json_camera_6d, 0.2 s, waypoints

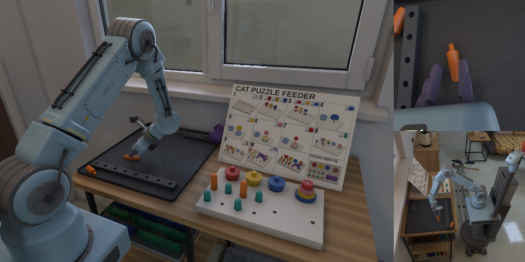R -238 74 982, -69 56 46, 23 -43 87, 29. Base. Camera 532, -3 -90 -44
{"arm": {"position": [-0.238, 0.074, 0.982], "rotation": [-0.687, -0.708, -0.164, 0.234, -0.430, 0.872], "gripper": 0.029}, "base": [0.000, 0.000, 0.000]}

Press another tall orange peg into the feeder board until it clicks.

{"arm": {"position": [-0.236, 0.087, 0.988], "rotation": [-0.688, -0.707, -0.165, 0.234, -0.431, 0.871], "gripper": 0.029}, "base": [0.000, 0.000, 0.000]}
